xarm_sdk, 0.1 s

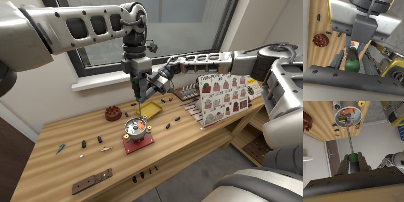R 438 -147 261, -14 87 -46, -99 -15 1, 26. L 436 -144 302, 0 0 -100, -99 -15 0, 56. Base. Head -27 38. Camera 117 -39 506, 71 -35 -61, -45 -89 0
right.set_servo_cartesian([438.0, -147.0, 260.7, 179.3, 62.3, -82.0])
right.set_gripper_position(204)
left.set_servo_cartesian([435.9, -144.0, 302.4, 179.8, 0.1, -81.2])
left.set_gripper_position(429)
base.move(0.0, 0.0, 0.0)
head.move(-26.6, 37.9)

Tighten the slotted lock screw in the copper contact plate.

right.set_servo_cartesian([438.0, -146.7, 261.0, 179.3, 62.4, -81.9])
right.set_gripper_position(127)
left.set_servo_cartesian([436.3, -143.1, 303.4, 180.2, -0.2, -81.2])
left.set_gripper_position(120)
